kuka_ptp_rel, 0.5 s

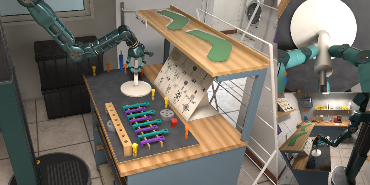R joints 13 26 92 16 -81 158, 568 -78 132, 0 1 -100, -98 -21 0, 20, tips 0 -19 151, 15 9 151, -17 10 152. Torso joints 786. Base. Camera 114 -1439 834, 28 81 -51, 95 -32 1

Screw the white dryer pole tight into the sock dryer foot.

PTP_REL {A1 2.72, A2 1.89, A3 -3.38, A4 12.93, A5 -5.09, A6 -19.17}
GRIP(24.1)
SET_thumb({thumb_x 0.0, thumb_y -6.8, thumb_z 2.2})
SET_index({index_x 9.5, index_y 5.5, index_z 4.5})
SET_middle({middle_x -9.9, middle_y 5.5, middle_z 4.1})
